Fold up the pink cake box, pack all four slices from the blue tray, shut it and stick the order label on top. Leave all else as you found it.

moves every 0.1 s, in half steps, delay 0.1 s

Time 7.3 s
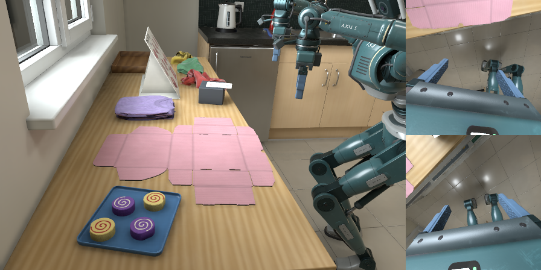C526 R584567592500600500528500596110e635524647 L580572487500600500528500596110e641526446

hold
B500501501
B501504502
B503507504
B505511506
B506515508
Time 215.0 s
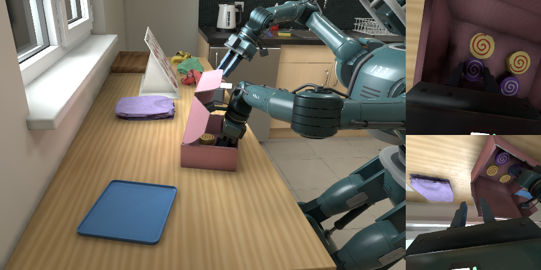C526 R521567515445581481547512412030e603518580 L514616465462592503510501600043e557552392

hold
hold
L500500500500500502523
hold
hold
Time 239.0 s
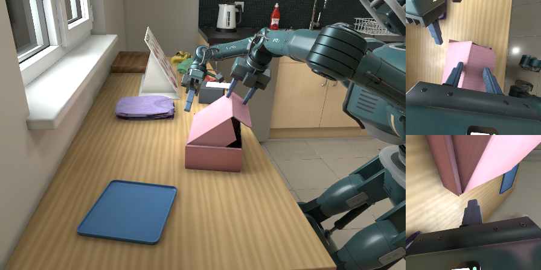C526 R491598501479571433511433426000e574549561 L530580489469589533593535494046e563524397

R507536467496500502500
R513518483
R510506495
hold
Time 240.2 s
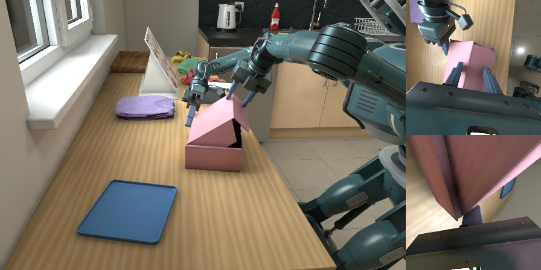C526 R493606494478568430513431429000e573554561 L530582489462586533590542494047e563524397

R502502500 L488526501500500526500
L484522501502500520500
L482522502
L482520500
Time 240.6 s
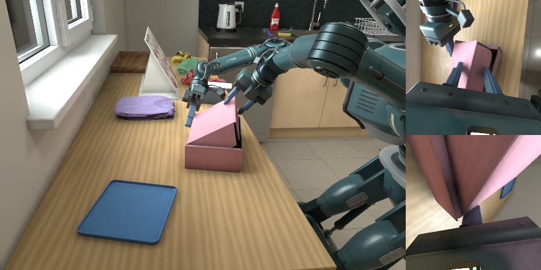C526 R493606494478568430513431429000e573554561 L527588489448578535582557494047e563524398

L486514499
L492506501
L496502500500500500497
L496502500500500500496
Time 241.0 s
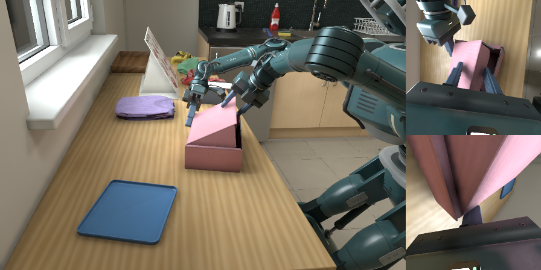C526 R494606494478568430513431429000e573554561 L526589489448578535582557494046e562525399

L496502500500500500490
L498502500
L500502500500500500507
hold
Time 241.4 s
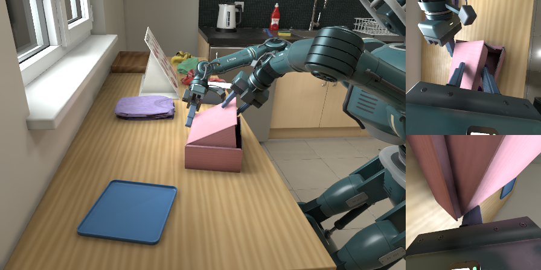C526 R494607494478568430513431429000e573554561 L525589489448578535582557494039e562525399

hold
hold
hold
L502508500
L506514499
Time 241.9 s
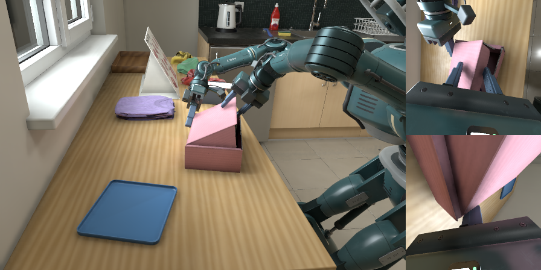C526 R494607494478568430513431429000e573554561 L526589489448578535582557494046e562525399

L508516499499500494497
L510516499499500488507
L512514499499500484500
L510514499498500480500e498504500
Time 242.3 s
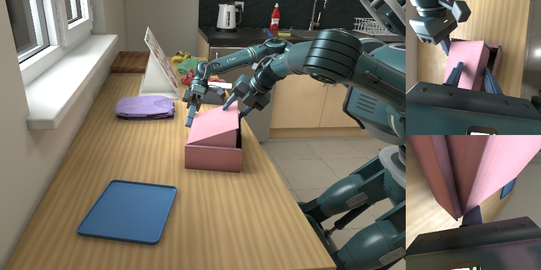C526 R494607494478568430513431429000e573554561 L527592489451580534584554494047e562526398

L508510499497500468500
L506506499496502454500
L506504499497502446500
L504504500497500448500
